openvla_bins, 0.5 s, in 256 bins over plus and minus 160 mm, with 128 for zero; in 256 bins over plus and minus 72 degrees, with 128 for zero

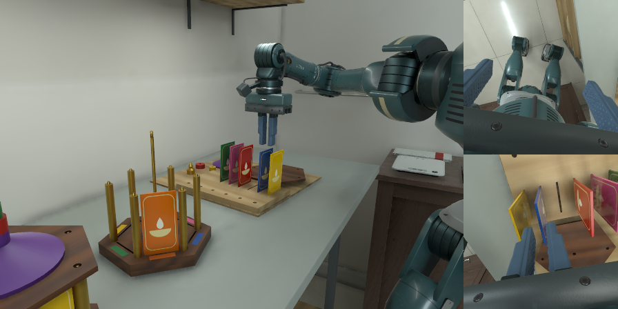R 91 -37 876, 0 97 25, -80 -16 58, 15. L 238 -202 353, -1 97 26, -49 -23 84, 110. Base. Camera 345, 1 -97 -26

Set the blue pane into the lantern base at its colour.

127 155 135 131 129 131 35 128 128 128 128 128 128 255 128 128 128
